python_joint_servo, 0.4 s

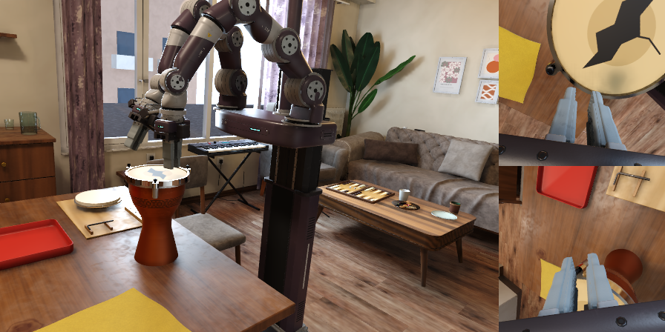R joints -7 11 44 102 4 -8 -114, 486 -142 335, 49 5 -87, -77 -43 -46, 17. L joints -15 41 5 101 1 33 126, 466 82 324, 0 -1 -100, -93 -37 0, 18. Torso joints 877. Base. Camera 945 935 575, -65 -72 -24, -75 65 8
right.servo_j([-0.114, 0.197, 0.770, 1.789, 0.065, -0.137, -1.983])
right.gripper.move(0.017)
left.servo_j([-0.255, 0.708, 0.090, 1.768, 0.012, 0.574, 2.196])
left.gripper.move(0.018)
torso.move(0.877)
base.move(0.000, 0.000, 0.000)

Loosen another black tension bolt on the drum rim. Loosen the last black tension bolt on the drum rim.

right.servo_j([-0.142, 0.344, 0.602, 1.708, 0.000, 0.131, -1.805])
left.servo_j([-0.315, 0.607, 0.160, 1.888, 0.013, 0.492, 2.020])
